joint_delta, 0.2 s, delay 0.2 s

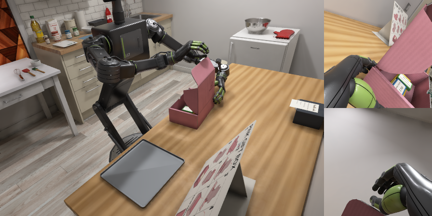R joints 89 28 -102 116 -33 -65 112, 541 54 1163, 83 46 -31, 27 16 95, 10, tips 15 35 124, 21 60 125, 4 60 125, -12 61 122, -28 63 109. L joints 41 33 -39 63 120 -64 -10, 536 119 902, -40 -84 -38, -90 43 0, 96, tips 15 12 123, 21 -106 124, 4 -106 126, -13 -107 122, -28 -104 102. Torso joints 434. Base. Camera 1023 -828 1519, -56 62 -55, 78 63 -7

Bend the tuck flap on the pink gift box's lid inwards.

R490498498500483493501502t500498500i500501500m500501500l500501500 Lt500500500i500500500m500500500r500500500l500501500 B500500500
